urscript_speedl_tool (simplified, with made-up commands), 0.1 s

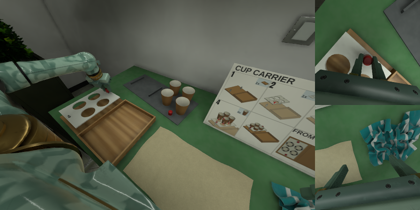R 390 309 -13, 0 100 0, 83 0 -56, 110. L -313 401 523, 3 96 29, 100 0 -9, 23. Base. Head 34 46. Camera 485, 0 72 70, 100 0 0

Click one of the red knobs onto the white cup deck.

right: speedl(in_tool([0.000, 0.000, 0.000, 0.00, 0.00, 0.00]), a=5)
right: rq_move(0)
left: speedl(in_tool([-0.013, 0.009, 0.032, 0.00, 0.00, 0.00]), a=5)
left: rq_move(254)
set_base([0.000, 0.000, 0.00])
set_head([0.00, 0.00])
